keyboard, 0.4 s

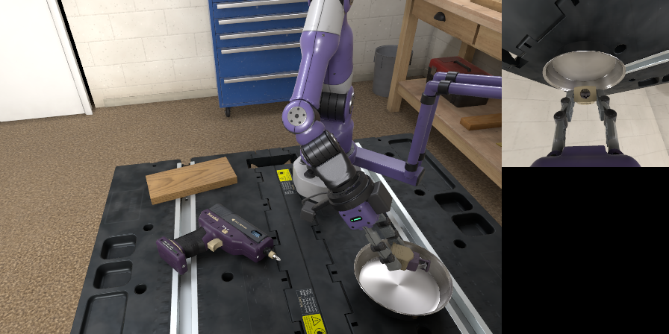R 202 462 398, 56 79 -25, 40 0 92, 33. Camera 1359, -3 59 81, 100 5 0

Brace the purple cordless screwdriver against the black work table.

> f42 x10
